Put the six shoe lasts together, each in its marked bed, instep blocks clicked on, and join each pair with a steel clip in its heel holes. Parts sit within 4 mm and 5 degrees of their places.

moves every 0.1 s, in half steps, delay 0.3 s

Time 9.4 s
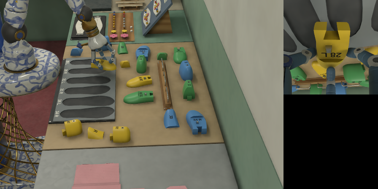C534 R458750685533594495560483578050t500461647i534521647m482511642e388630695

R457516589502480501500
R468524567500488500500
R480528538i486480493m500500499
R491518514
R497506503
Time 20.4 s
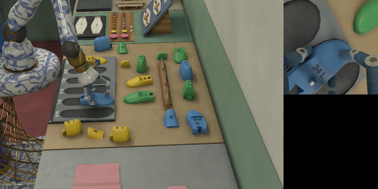C534 R456760628541591502547480414069t500452646i527515644m459527647e409639672

Rt500484500i519511502m486505499
Rt500485500i515509501m486504499
Rt500493500m493501499
Rt500503500m502499500
Rt500507500
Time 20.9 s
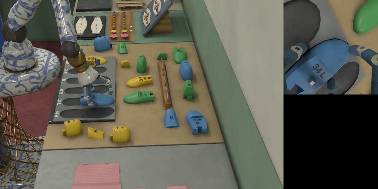C534 R456760628541591502547480414099t500439646i544525647m448531647e409639672

Rt500508500m504498501
R502496501m504498500
R501480498502502501500t500505501i494497501m507496501
R498460493504510501500t500509500i487493499m513492500
R490444474513532504500t500514499i482489498m519489499
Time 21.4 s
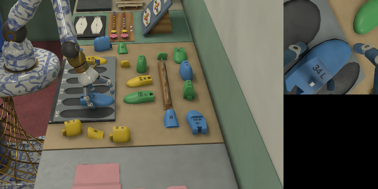C534 R456760628541591501547480414101t500441646i549528646m447530646e409639672

R482442452522554509500t500498500i506503500m497502500e491494514
R475462433530568512500m491505500
R471484428530574512500t500502500i498499500m503499500
R469496425529578514500t500511500i493496500m507496500
R469500427527578513500i490494500m510494500
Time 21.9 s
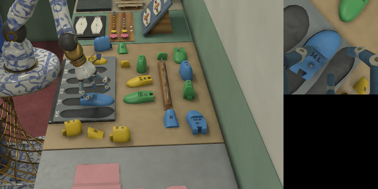C534 R453749621537593502523493403080t500449647i540523647m459524647e405636675

R472500428525578514500t500505500i496498500
R471500428523580514500t500505500i497498500m504498500e545544470
R471500428521578513500t500504499i495497499m505497499e543548465
R470502423521578513500t500502500i498499500m502499500
R467504418519576512500t500503499i495498499m505497499
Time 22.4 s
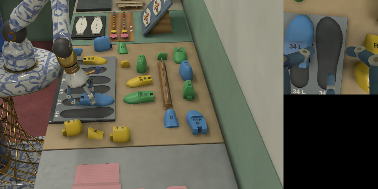C534 R445748602528596504455517412068t500457647i536521647m464521647e415644669

R465508418515570513500t500500501i501501500m499500500
R474516437510548509500
R483522461505526504500
R491516482
R497504495498502499500
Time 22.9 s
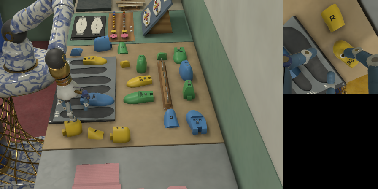C534 R436749582519598506410520462060t500461647i532519646m468518646e423657656

hold
hold
R500514500
R503528499499500502500
R503538499
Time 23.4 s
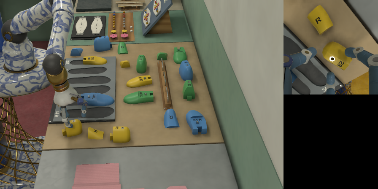C534 R435752579519598505407519469062t500460647i534520646m466519646e424661651

R500542500499500502500
R497540501e513524494
R500532500
R500516500
R500504500
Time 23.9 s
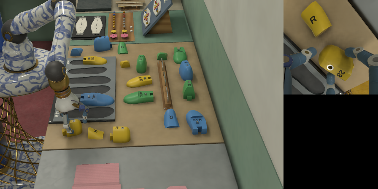C534 R435760579517598505407518469062t500460647i534520646m466519646e426664649

hold
Rt500504499i498499500m502499500
Rt500506499i496498500m504498500
Rm504498500
Rt500505500i496498500m504498500
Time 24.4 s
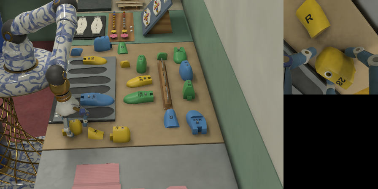C534 R435763579517598505407518468062t500461647i534520646m466519646e427667649

Rt500504500i496498500m504498500
Rt500501500i496498500m504498500
Rt500502499i497498499m503498499
Rt500507498i491494497m510495497
Rt500513496i484491494m516491494
Rt500514495i482490493m518490493
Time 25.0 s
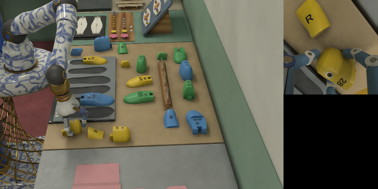C534 R435763579517598505407518468050t500467646i529517646m471516647e427667649

hold
Rt500512496
Rm517492493
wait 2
R499480502500496500500
R498460508502490501500
R496442532500474500500
R493438563500458500500
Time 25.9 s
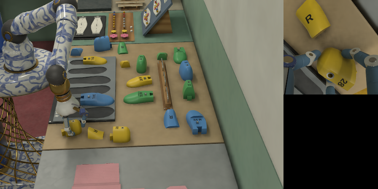C534 R435763579517598505407518468046t500470646i528516646m473515646e427667649

R489452593499444502500i482492494m517493494
R486472611501436503500e474442574
R485486621501428503500e470446574
R483494625501420503500e462446572
R484498623501418503500i481492493m518494494e456450566
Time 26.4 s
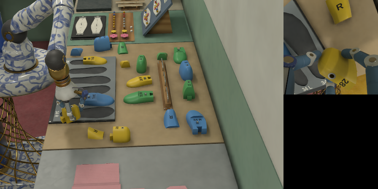C534 R434751591515598509419518444045t500471645i528515646m473514646e423655659

R486498617503418503500e451454560
R486498615502418501500e444458556
R487498613502418501500e440460550
R488498611501420503500
R488498611501420503500
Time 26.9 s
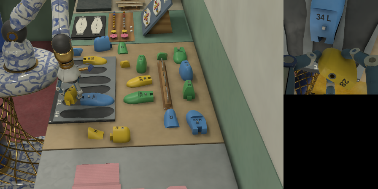C534 R430749622505599516473517405045t500472645i528516646m473515646e412641677

R487498613501420503500
R486498615502418501500t500509497i481493493m519494493
R488498616502418501500
R487498620502420501500
R485498625500422500500
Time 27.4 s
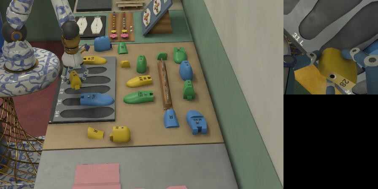C534 R426749651493599515543517411045t500472645i528516646m473515646e395631688

R485498627500424500500
R484500629502428501500
R483500625502436501500
R483504619502446501500
R486508609502458501500
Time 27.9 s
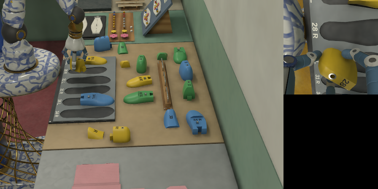C534 R422749682485599506591516462045t500472645i528516646m473515646e380627691

R490514579502476501500t500508497i480493492m520495492e505510544
R496516547e507510536
R498512520
R500504506
hold
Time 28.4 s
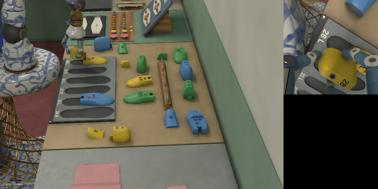C534 R419751710484599498599516504045t500472645i528516646m473516646e378628699

R500500500502502501500
hold
hold
R497502497501500496500t500507498
R493506496502500492500
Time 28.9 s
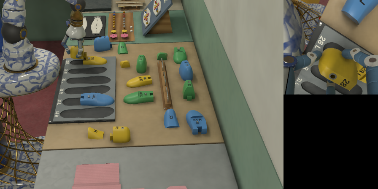C534 R419753712483599499599517504045t500472645i528517646m473516646e379628702

R490510497504500493500
R494510498504500495500i480494492
R498508499
R498504499t500506498i479494492
R500504500
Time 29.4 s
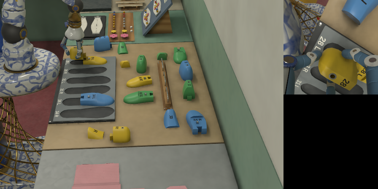C534 R417754712487599501599513504045t500472645i528516646m473516646e378628700

R500506500
R500510500
R501510498
R501506498
hold
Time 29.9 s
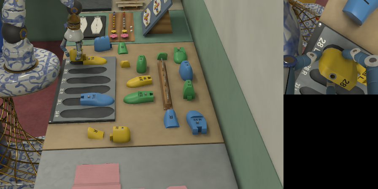C534 R417756712488599502599512504045t500472645i528517646m473516646e378628701

hold
R499506502498500499500
R499514502497500501500
R501516503m521495493
R502512501
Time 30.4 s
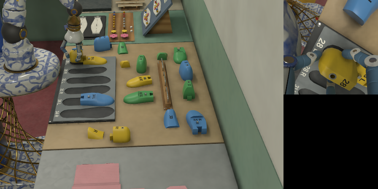C534 R417758712488599502599512504045t500472645i528517646m473516646e380629702

R501508498t500505499m520495493
R499506497m521495492
R498504499
Rt500505498i479494492
R500500500
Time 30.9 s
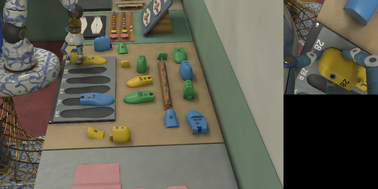C534 R417761712487599501599513504045t500472646i528517646m473516646e382631706

hold
Rt500504499i485495495m515495495
Rt500501500i494499499m506499499
Rt500499500i501500500m500501500
Rt500499500i501501500m499501500
Rt500498500i501501500m499501500
Rt500497500i501501500m498501500
Rt500493500i504503500m495503500
Rt500492501i506503500m494504500
Rt500493501i504502500m496502500
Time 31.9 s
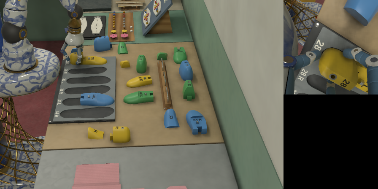C534 R417761712487599501599513504050t500470646i530518646m471517646e383631706

Ri501500500
R500496500
R500478500t500499500
R499452502
R499422502
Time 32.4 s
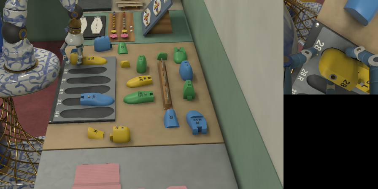C534 R417761712487599501599513504063t500461647i535520646m465520646e383631706

R499402502
R502394501
R500392500
R500390500
R500392500
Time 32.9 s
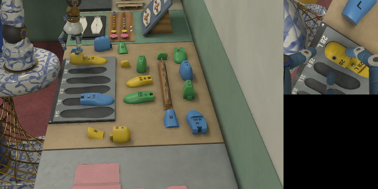C534 R417744712488599501599512504063t500460647i534520646m465520646e373626693

R500410500
R499430502
R499460502
hold
hold
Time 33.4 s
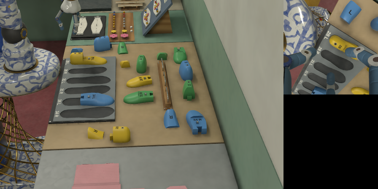C534 R417718712488599501599512504063t500460647i534520646m465520646e363624672

hold
hold
B500505500
B500513500
B499522500
B499531499
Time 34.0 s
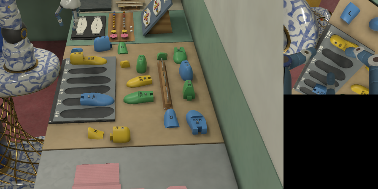C534 R417715712487599500599513504063t500460647i534520646m465520646e362624670

B498538499
B498544499
B498547500
B499549500
B498547500
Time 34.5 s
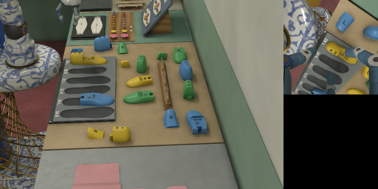C534 R416715724487599501599513504063t500460647i534520646m465520646e361624682

B498546499
B498542499
B499536499
B499527500
B499518500
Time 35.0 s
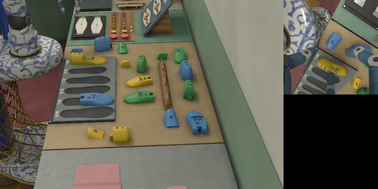C534 R415715749487599500599513504063t500460647i534520646m465520646e360624707

B500510500
hold
hold
hold
hold
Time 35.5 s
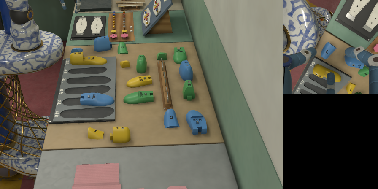C534 R414715762487599500599513504063t500460647i534520646m465520646e359624720

hold
hold
R517492499501500498500t500496500i504502500m497502500
R540484498503502497500t500490500i509505500m492505500
R574484498504504495500t500485500i513507500m487507500
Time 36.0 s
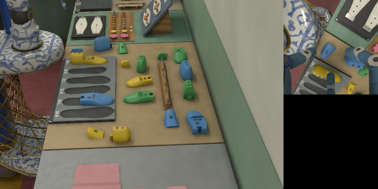C534 R414715762487599500599513504063t500460647i534520646m465520646e359624720

R599490498504504493500t500483500i515509500m485509500
R618496498507504492500t500483500i516509500m484509500
R630500495509506490500t500488500
R632500496510508488500
R630502495511508487500
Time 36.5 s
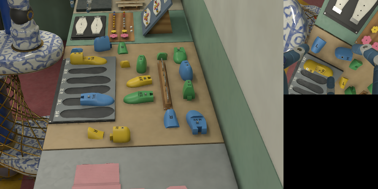C534 R431712761491599504600509502096t500443647i548528647m452528647e364624729

R630502495511508487500e582538564
R632502494513508485500e589544551
R631502498513508485500
R632502496513508485500
R632504496515508486500
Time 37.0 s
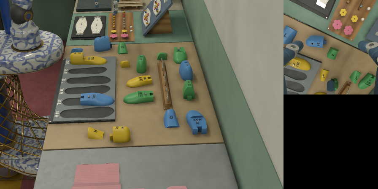C534 R465712760500599513600501495116t500434647i557533647m443533647e383631751

R632504496515510486500
R629502497515510486500
R631502498517510486500
R631508498517508486500
R623520497517508486500
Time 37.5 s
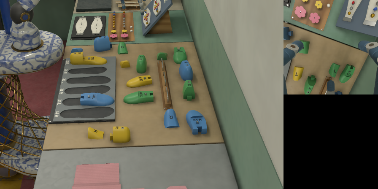C534 R499712759512596524599491487116t500434647i557533647m443533647e409645754

R595548497514508488500
R570578497514508488500
R555602499514508488500
R548618501514506490500
R534622500511506493500e518550504
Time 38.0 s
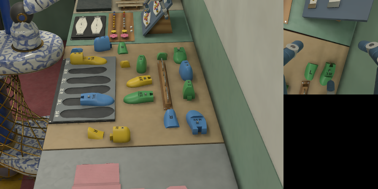C534 R528719758523592533596484479116t500434647i557533647m443533647e432671742

R519614500508504494500e512538510
R506584500
R502558501
R500530500501502498500
hold
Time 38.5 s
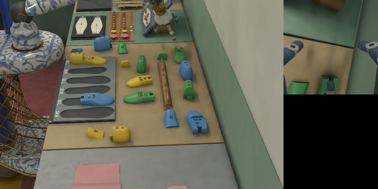C534 R537748758530586540594480473116t500434647i557533647m443533647e438684741

hold
R500500500
R500502500
R499510502
R499520502
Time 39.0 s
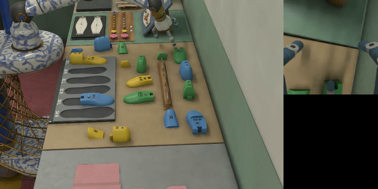C534 R538753758531586540594479473116t500434647i557533647m443533647e438686742

R499524502
R499522497
R500512494
R499504489
R491500482
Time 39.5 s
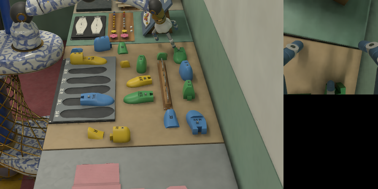C534 R538757758531586540594479473116t500434647i557533647m443533647e439687742

R483498476
R477498472
R478500470
R481500469497500501500
R485498468
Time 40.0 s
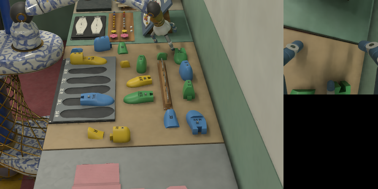C534 R535758754532586541594479472116t500434647i557533647m443533647e438685741

R488498467
R488498465
R490500465
R492500466
R496500465
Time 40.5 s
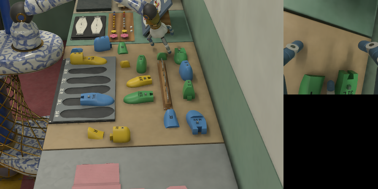C534 R531758746531586540594479473116t500434647i557533647m443533647e436679739

R497500463
R500500475
R500498485
R501496498
R499496504
